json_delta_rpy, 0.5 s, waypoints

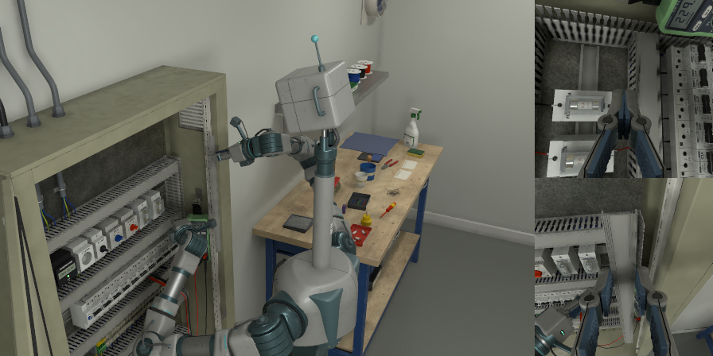R 419 -161 723, 92 -4 -38, -5 -100 -1, 23. L 531 -66 502, 77 -62 -16, -19 2 -98, 0. Base. Camera -484 1200 1427, 42 -80 -43, -89 -47 -1

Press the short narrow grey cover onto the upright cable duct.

{"right": {"position": {"x": 150.2, "y": 3.5, "z": 39.7}, "rotation": {"roll": 0.2, "pitch": -0.7, "yaw": 1.0}, "grip": 0.00}, "left": {"position": {"x": 1.3, "y": -8.8, "z": -42.4}, "rotation": {"roll": -0.3, "pitch": -10.8, "yaw": -15.7}}, "base": {"forward": 0.1, "left": -0.1, "turn_left": 0.0}}
